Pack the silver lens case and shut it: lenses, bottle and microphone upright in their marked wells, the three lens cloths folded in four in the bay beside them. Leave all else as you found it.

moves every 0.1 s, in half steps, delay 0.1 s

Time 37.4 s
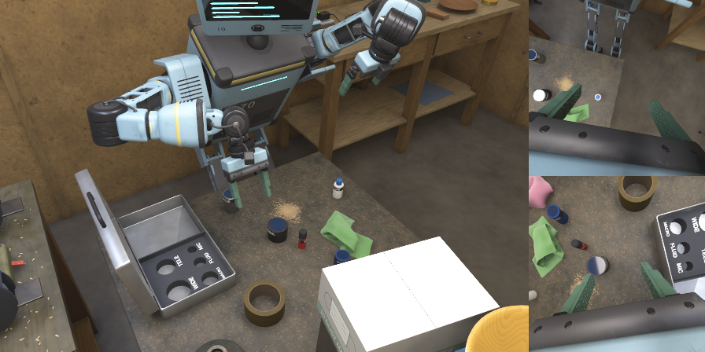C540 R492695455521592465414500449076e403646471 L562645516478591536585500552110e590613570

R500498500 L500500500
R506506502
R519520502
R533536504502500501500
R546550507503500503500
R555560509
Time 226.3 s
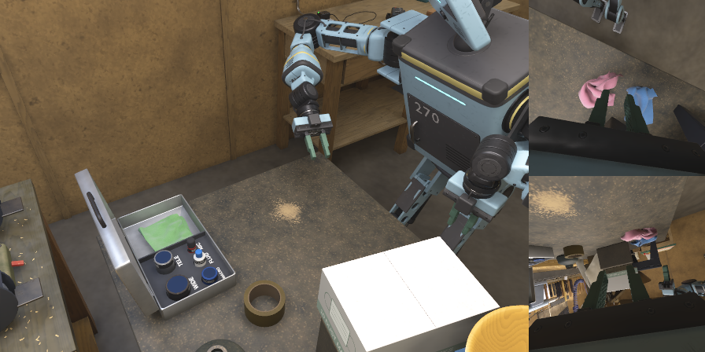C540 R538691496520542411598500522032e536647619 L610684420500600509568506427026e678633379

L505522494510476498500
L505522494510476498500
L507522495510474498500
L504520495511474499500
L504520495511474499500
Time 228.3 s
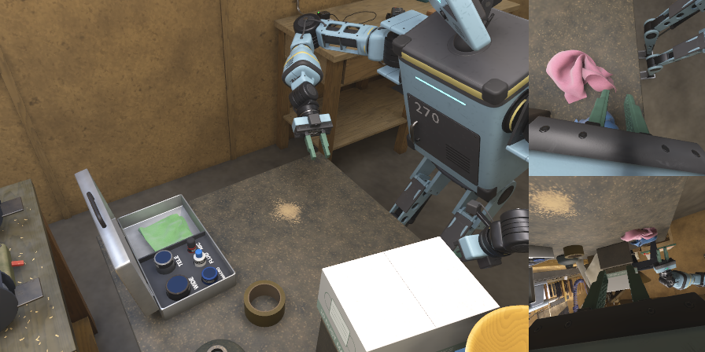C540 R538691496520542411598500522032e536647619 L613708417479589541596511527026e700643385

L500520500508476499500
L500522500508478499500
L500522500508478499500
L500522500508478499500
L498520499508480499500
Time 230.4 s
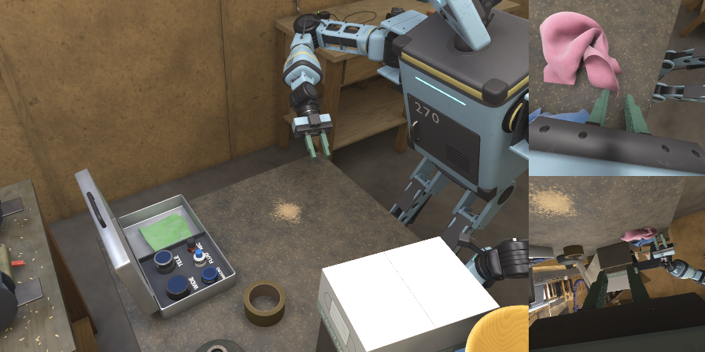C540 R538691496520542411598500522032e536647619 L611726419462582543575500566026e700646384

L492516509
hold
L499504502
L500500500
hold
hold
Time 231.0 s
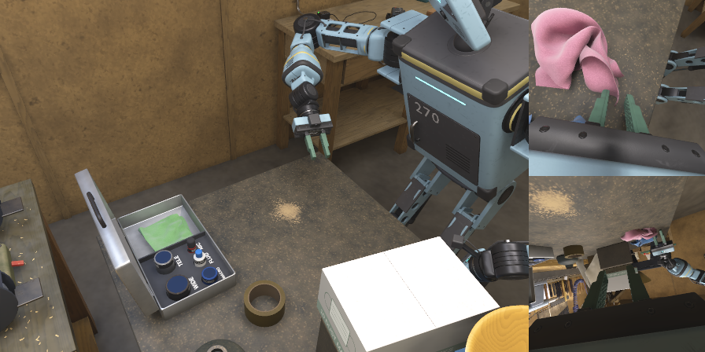C540 R538691496520542411598500522032e536647619 L610730420462582543575500566026e697647383

hold
L500500500500502500494
hold
L500500500500500500494
hold
L500500500500500500494
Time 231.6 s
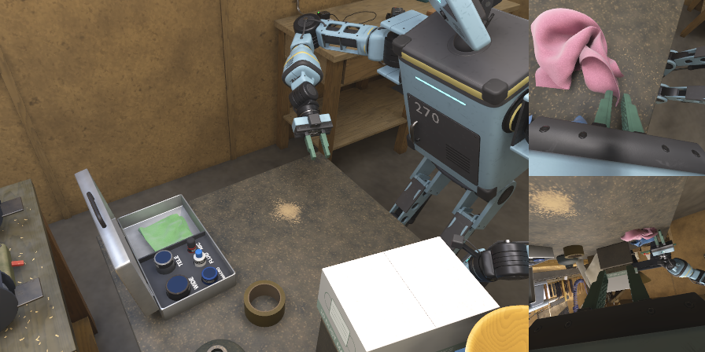C540 R538691496520542411598500522032e536647619 L610729420462582543575500566016e697647383

hold
L500500500500500500497
hold
L500500500500500500497
hold
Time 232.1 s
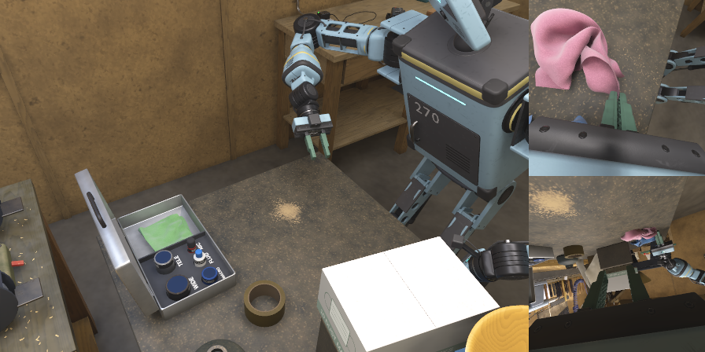C540 R538691496520542411598500522032e536647619 L610729420462582543576500566002e697647383

hold
L500500500500500500504
hold
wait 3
L497490500
L494478501498500499500
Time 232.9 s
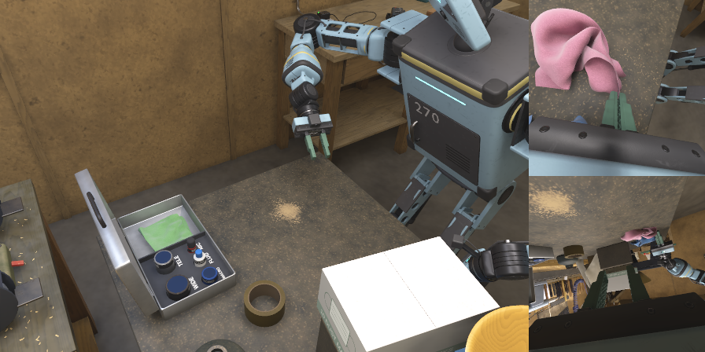C540 R538691496520542411598500522032e536647619 L610729420462582543576500566002e697647383

L490464502497502497500
L487456503497502497500
L485448506497502497500
L484444507495504496500
L481442508495504496500
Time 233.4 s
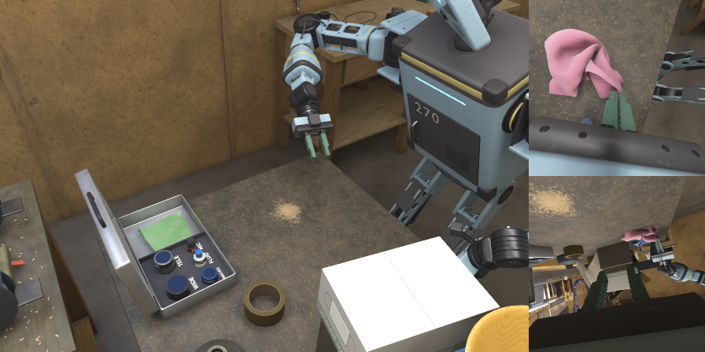C540 R538691496520542411598500522032e536647619 L607719421464584541576501565002e697645383

L480442509495504496500
L480442512495504496500
L478444511495504496500
L477444512495502496500
L476444517495504496500
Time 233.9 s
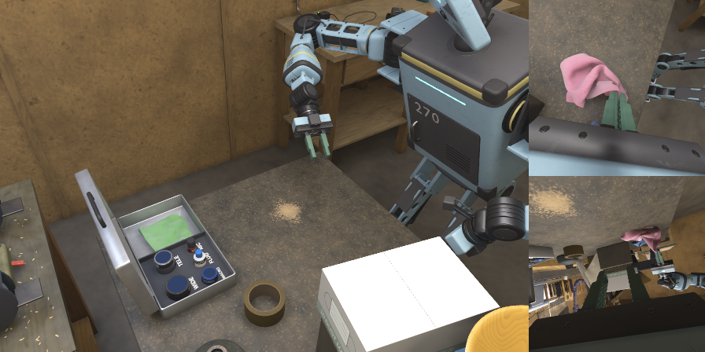C540 R538691496520542411598500522032e536647619 L602703424469587538579501562002e693643382

L476444517495504496500e460480488
L475446518495504496500
L475446518495504496500
L475446521495504496500
L475448521495504496500
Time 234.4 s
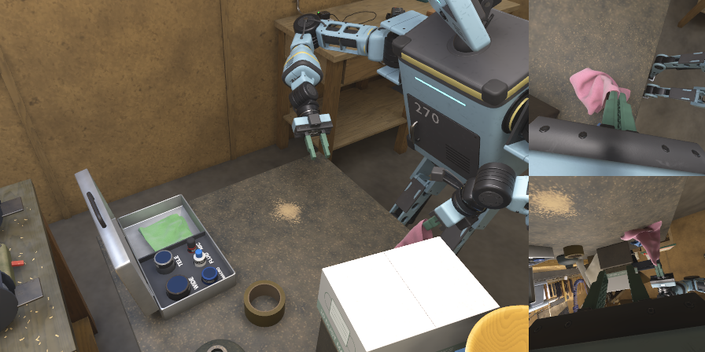C540 R538691496520542411598500522032e536647619 L595688428473590535581501559002e681638379

L474448523494504495500
L474448523494504495500
L474450523495504496500
L473450524495504496500
L473450524495504496500e445462507
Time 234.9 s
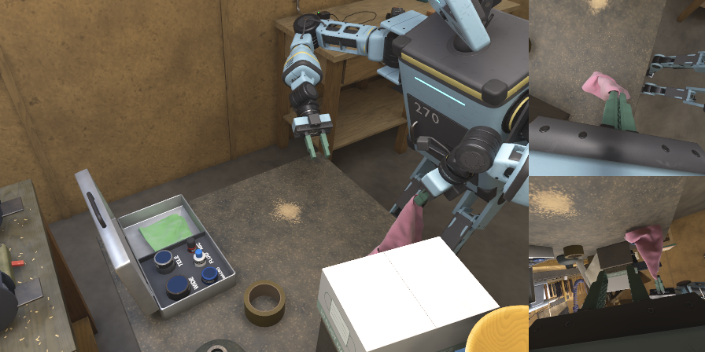C540 R538691496520542411598500522032e536647619 L588674434478593531583501556002e667632378

L471450526495504496500
L472452528495504496500
L472454531495504496500
L470454530494502498500
L470456530496502499500
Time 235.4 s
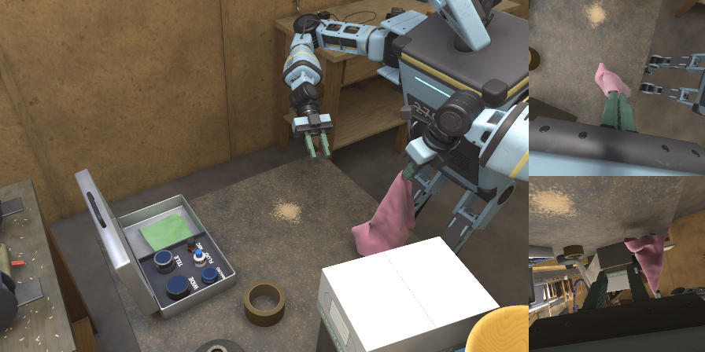C540 R538691496520542411598500522032e536647619 L581660442483595527585500553002e651622381

L471458533497504497500
L472464531497504497500
L473470530497502497500e460470524
L480476525497502497500e470472522
L486484517
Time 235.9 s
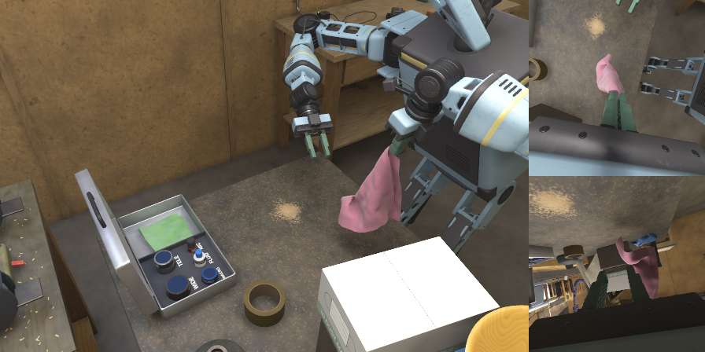C540 R538691496520542411598500522032e536647619 L573650451486596524586500551002e638613387

L492494509
hold
hold
hold
hold
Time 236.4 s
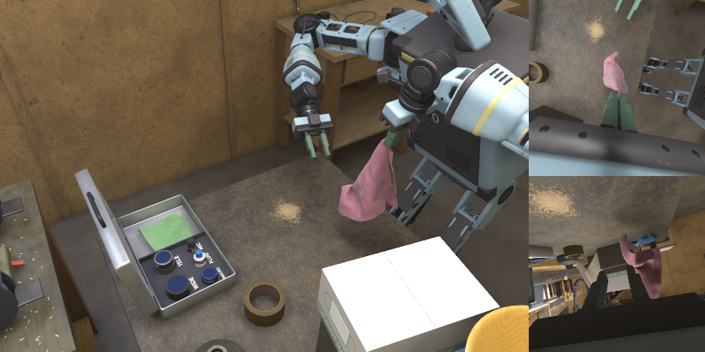C540 R538691496520542411598500522032e536647619 L571648453487596523586500551002e635611390

hold
hold
hold
hold
hold
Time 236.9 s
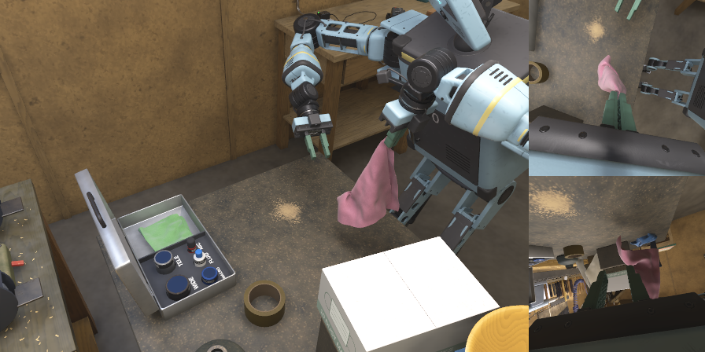C540 R538691496520542411598500522032e536647619 L571648453487596523586500551002e635611390

hold
hold
hold
hold
hold
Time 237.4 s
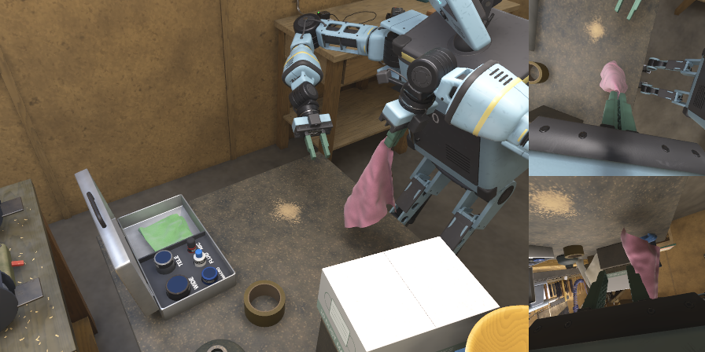C540 R538691496520542411598500522032e536647619 L571648453487596523586500551002e635611390

hold
hold
hold
hold
hold
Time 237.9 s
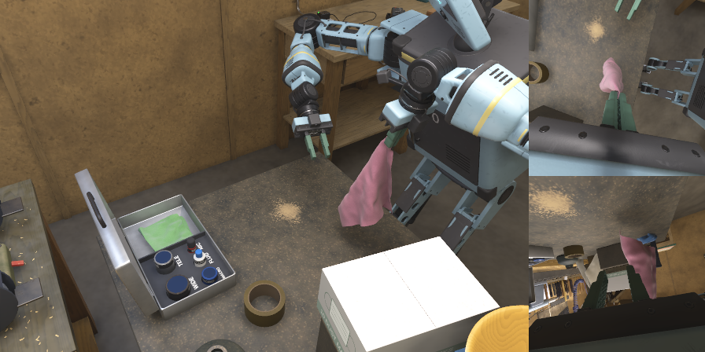C540 R538691496520542411598500522032e536647619 L571648453487596523586500551002e635611390

hold
hold
hold
hold
hold
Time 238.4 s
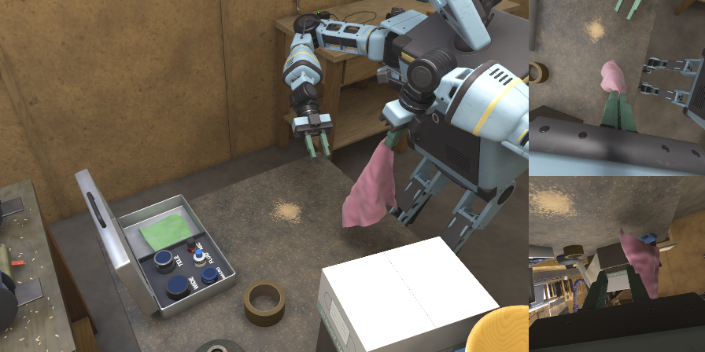C540 R538691496520542411598500522032e536647619 L571648453487596523586500551002e635611390

hold
hold
hold
hold
hold
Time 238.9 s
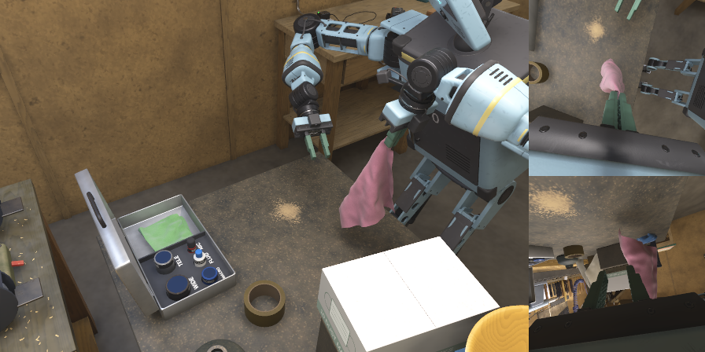C540 R538691496520542411598500522032e536647619 L571648453487596523586500551002e635611390

hold
hold
hold
hold
hold
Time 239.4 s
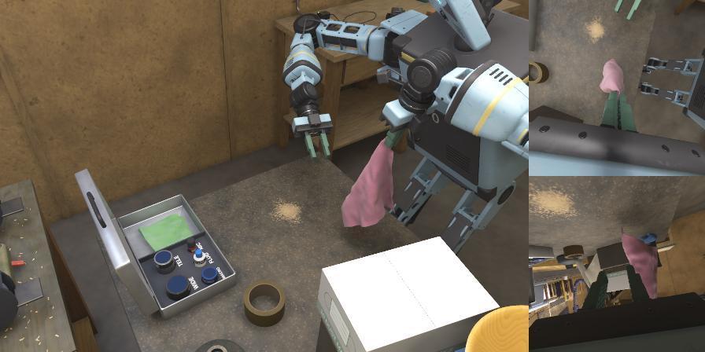C540 R538691496520542411598500522032e536647619 L571648453487596523586500551002e635611390

hold
L500500500497506500500
L500500500493514502500
L500500500492516504500
L500500500492518504500
L500498500492520504500
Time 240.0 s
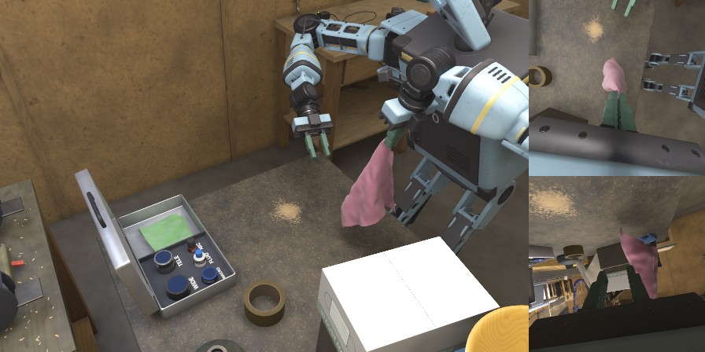C540 R538691496520542411598500522032e536647619 L571648453487597520590503544002e634611390

L500498500490522502500
L499500502490522502500
L499500502489524504500
L500500500489526504500
L500500500489526504500
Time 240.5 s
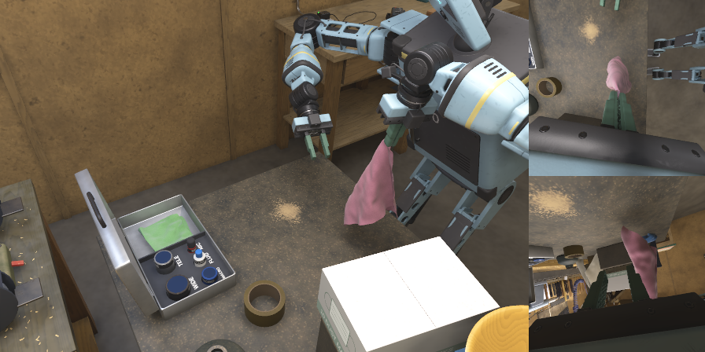C540 R538691496520542411598500522032e536647619 L571647453487598513597510521002e631610392

L500500500488526506500
L500500500488528506500
L500500500488530506500e495494506
L500500500486530504500
L500498500486530504500
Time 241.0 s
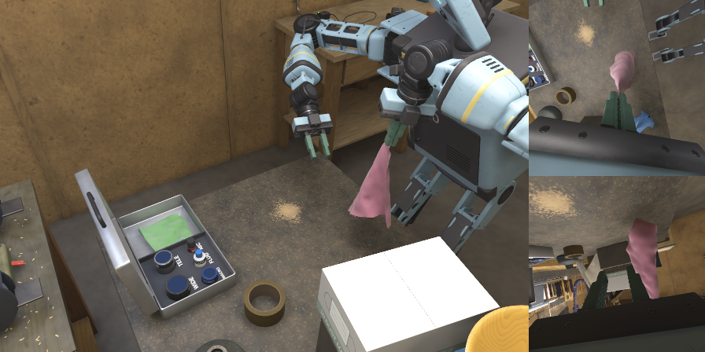C540 R538691496520542411598500522032e536647619 L571648453485599507599515496002e630610393

L499498502488530506500
L499500502488532506500
L500500500486532504500
L500500500486530504500
L500500500485530506500e500492503
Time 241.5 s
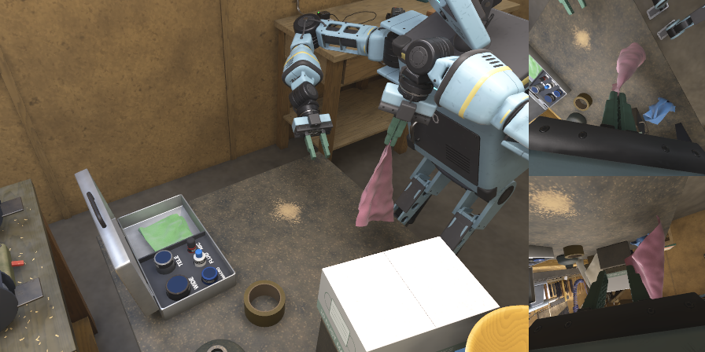C540 R538691496520542411598500522032e536647619 L571647453482598499592517465002e628609394

L500500500487532507500
L500498500488532506500
L500500500487530503500
L497500500486530504500
L499500502488528506500
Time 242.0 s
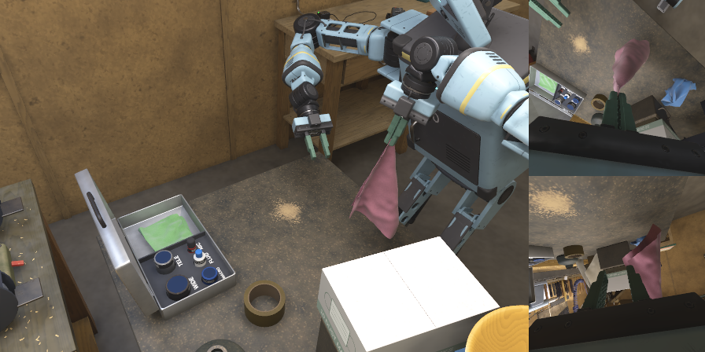C540 R538691496520542411598500522032e536647619 L571647453475597493577515438002e628608394

L500500500488528506500
L500500500488528506500
L500500500489528504500
L500500500489526504500
L498498499489524504500e506496499
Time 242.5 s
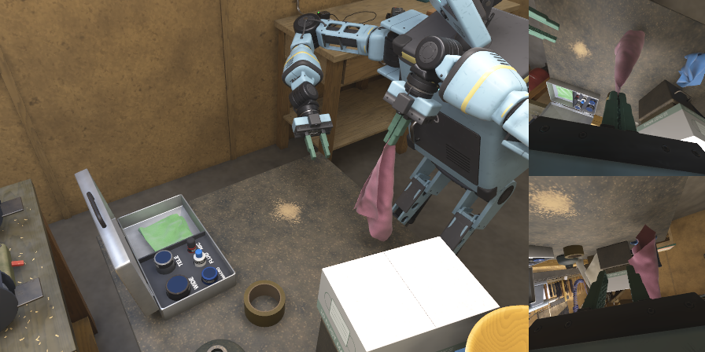C540 R538691496520542411598500522032e536647619 L571647453468594489555509417002e628609394

L499498502489522504500
L499500502492522504500
L500498500492520504500
L500500500492518504500
L500500500492518504500
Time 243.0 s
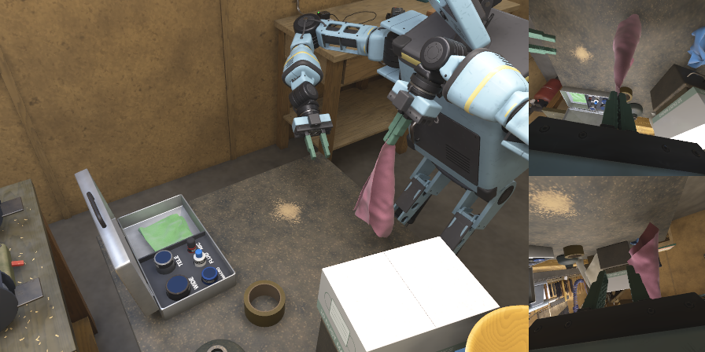C540 R538691496520542411598500522032e536647619 L570647453462592488538503407002e629609393

L500500500493514502500
L500500500497508500500
hold
hold
hold
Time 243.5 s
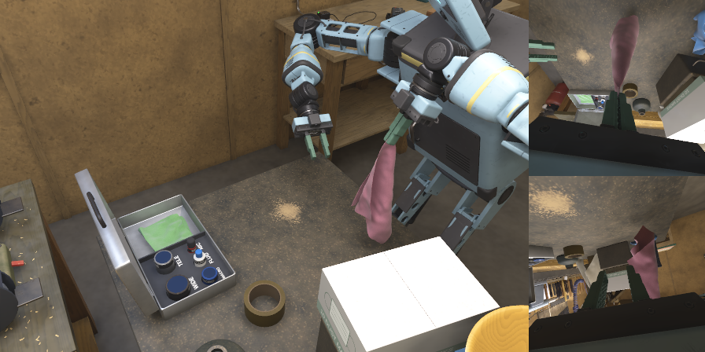C540 R538691496520542411598500522032e536647619 L570647454460591488528500404002e629610393

hold
hold
hold
hold
hold
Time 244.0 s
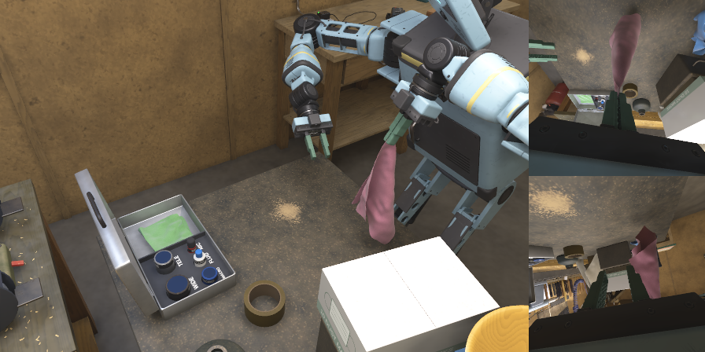C540 R538691496520542411598500522032e536647619 L570647453460591488528500404002e629610393

hold
hold
hold
hold
hold
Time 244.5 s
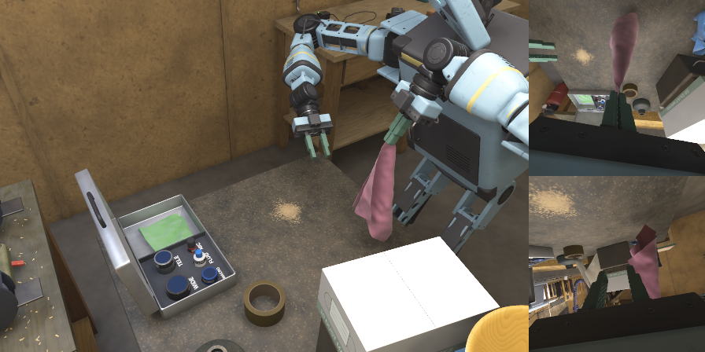C540 R538691496520542411598500522032e536647619 L570647453460591488528500404002e629610393

hold
hold
hold
hold
hold
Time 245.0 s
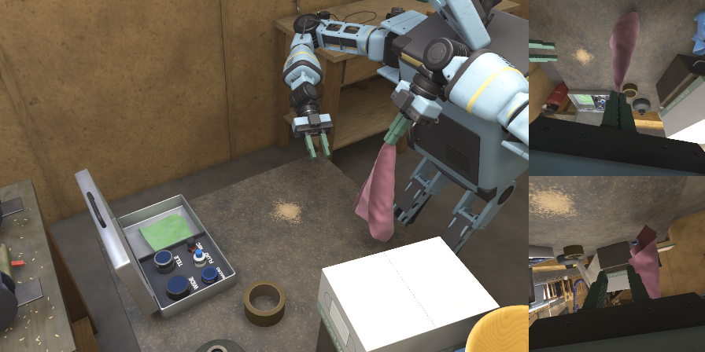C540 R538691496520542411598500522032e536647619 L570647454460591488528500404002e629610393

hold
hold
hold
hold
hold
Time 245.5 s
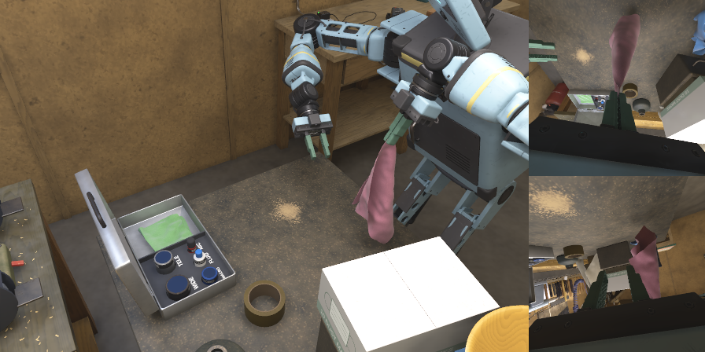C540 R538691496520542411598500522032e536647619 L570647454460591488528500404002e629610393

hold
hold
L500500500500508500500
L500500500500516500500
L499500502500522500500
L499498502500524500500
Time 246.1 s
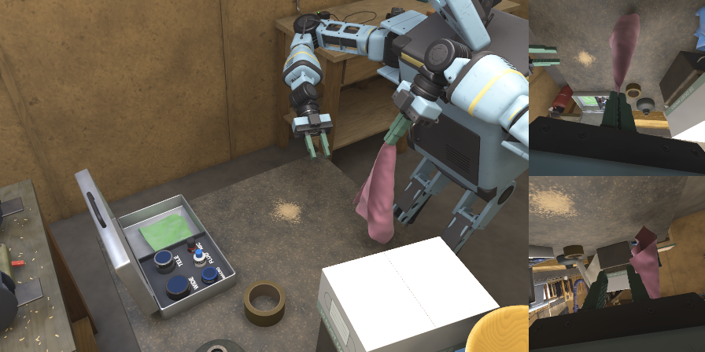C540 R538691496520542411598500522032e536647619 L570647454459591491520500402002e630611392

L499498502500528500500
L497500503500530500500
L497500503500532500500e513510490
L497500503500532500500
L499500502500534500500
